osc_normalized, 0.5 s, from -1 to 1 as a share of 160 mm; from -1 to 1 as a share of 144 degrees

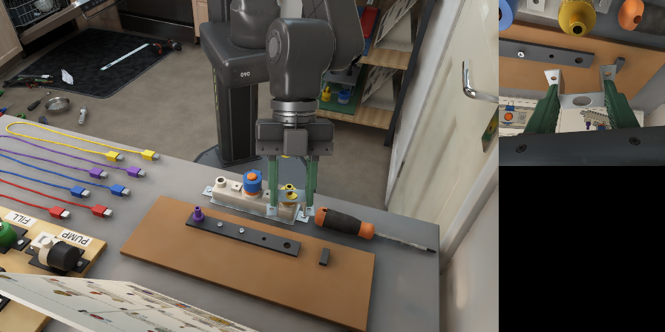R 703 -176 101, 42 -15 -90, 35 94 1, 44. Camera 1055 -367 527, -70 24 -67, 33 94 0

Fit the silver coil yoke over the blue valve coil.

[-0.508, -0.161, 0.086, 0.001, 0.001, -0.114, 0.31]
